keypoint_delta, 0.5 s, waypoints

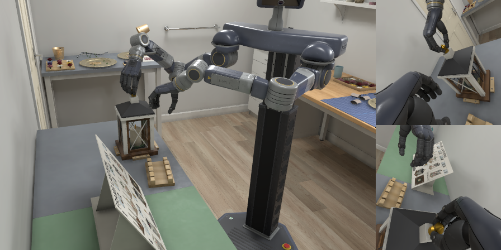R -228 502 1431, -6 100 -6, -16 -7 -98, 10, tips 15 37 123, 21 62 125, 4 61 125, -12 57 122, -27 59 109. L -86 509 1257, -18 98 10, 85 21 -48, 44, tips 15 -17 124, 21 -77 125, 4 -76 125, -13 -77 121, -28 -79 109. Base. Camera 1647, 1 42 91, 100 -2 0

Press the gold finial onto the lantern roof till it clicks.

R499504500499499490502501509t500499500i500501500m500501500r500501500l500501500 L500500500497500502504501498t500500500i500500500m500500500l500500500 B500500500
